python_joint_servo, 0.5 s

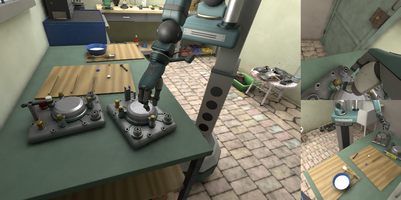R joints -88 47 109 -13 11, 59 573 923, -11 3 -99, 18 98 1, 10, tips 15 29 124, 15 65 125, 7 44 74. Torso joints 747. Base. Camera -133 946 1251, 38 -71 -59, -86 -50 6
arm.servo_j([-1.536, 0.818, 1.899, -0.236, 0.188])
arm.gripper.move(0.010)
arm.move_thumb(0.015, 0.029, 0.124)
arm.move_index(0.015, 0.065, 0.125)
arm.move_middle(0.007, 0.044, 0.074)
torso.move(0.747)
base.move(0.000, 0.000, 0.000)

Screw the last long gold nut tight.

arm.servo_j([-1.582, 0.876, 1.867, -0.283, -0.319])
arm.move_thumb(0.014, 0.029, 0.124)
